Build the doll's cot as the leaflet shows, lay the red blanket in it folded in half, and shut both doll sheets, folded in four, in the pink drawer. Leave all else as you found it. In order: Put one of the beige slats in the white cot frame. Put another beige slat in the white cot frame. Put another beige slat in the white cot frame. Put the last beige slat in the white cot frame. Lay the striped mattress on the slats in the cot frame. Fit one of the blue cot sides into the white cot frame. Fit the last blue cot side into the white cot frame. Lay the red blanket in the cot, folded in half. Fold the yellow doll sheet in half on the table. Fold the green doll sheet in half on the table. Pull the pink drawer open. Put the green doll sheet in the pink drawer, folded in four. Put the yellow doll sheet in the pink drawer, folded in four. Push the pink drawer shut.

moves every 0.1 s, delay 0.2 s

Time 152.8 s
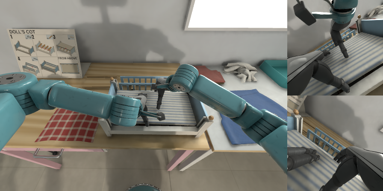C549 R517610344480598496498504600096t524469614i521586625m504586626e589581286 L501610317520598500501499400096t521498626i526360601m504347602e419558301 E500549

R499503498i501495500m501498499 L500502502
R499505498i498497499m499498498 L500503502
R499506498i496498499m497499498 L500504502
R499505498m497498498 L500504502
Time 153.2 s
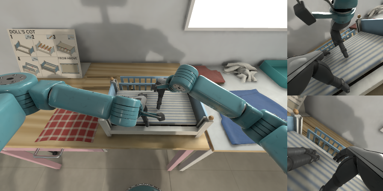C549 R517610344480598496499504600096t524469614i523586626m506586626e589582286 L501611317520598500501499400096t521498626i526360601m504347602e419558301 E500549

R499505498i497496499m497496499 L500504502
R499504499i499494500m498495501 L500503502
Ri501493500m500496502
Ri503494501m502496502
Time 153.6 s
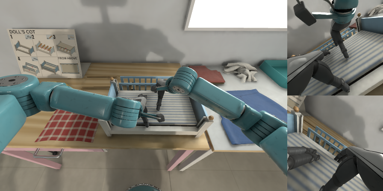C549 R517612344480598496498504600096t524469614i519587625m503587624e589582285 L501612317520598500502499400096t521498626i526360601m504347602e419559301 E500549

Ri503495501m503497502
Ri503496501m503498501 L500500502
Ri503497501m503499501
R498503499m503500500 L500500500
R498502500i501498500m502501499 L500499497
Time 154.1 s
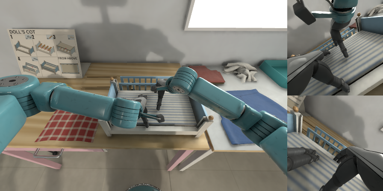C549 R517612344480598496499503600096t524469614i521585626m504584626e589582286 L501613317520598500501499400096t521498626i526360601m504347602e419560301 E500549

R498502501i499500499m500503498 L500499495
R499501502i497503499m498504499 L500499495
R499500503i497504498m497506499 L500499494
R500500504i497502499m496506501 L501499494t502498501
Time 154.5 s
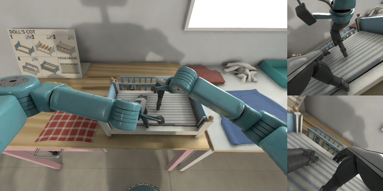C549 R517612344480598496498504600096t524469614i523584626m506584625e589582286 L501612316520598500502500400096t522495626i526360601m504347602e419560301 E500549

R500500504i500499500 L500500493t494499501
R500500503m498499502 L500500493t490499500
R501500502m501496502 Lt489500499
Rm503496502 Lt493500499
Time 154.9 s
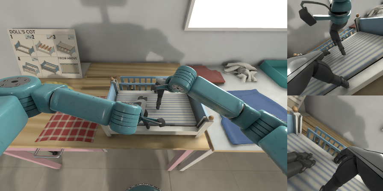C549 R517612346480598496498504600096t524469614i520587625m502588624e588582286 L501612313521598500502500400096t523491627i526360601m504347602e419560301 E500549

Rm503495501
Rm503496500
Rm503497499
R499497500t491523510i500494500m499495499 L500495500t503522497i497522518m500542523
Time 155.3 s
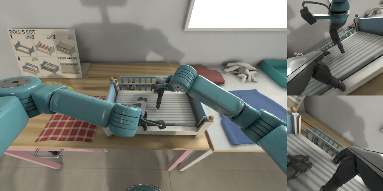C549 R517611346480598496498504600096t524469614i521586625m504585626e588582286 L501612312521598500502500400096t512491627i526360601m504347602e419561301 E500549

R500488500t491529510i500489500m498494499 L499484501i495533523m500538522e498488503
R500480500t493527508i500493500m498495500 L497475502t502519496m500534516e496482503
R500477500i500495500m499495500 L497472503t501508498i498518509m500517504e496481503
R500477501t500510500i500497500m500497500 L496473504
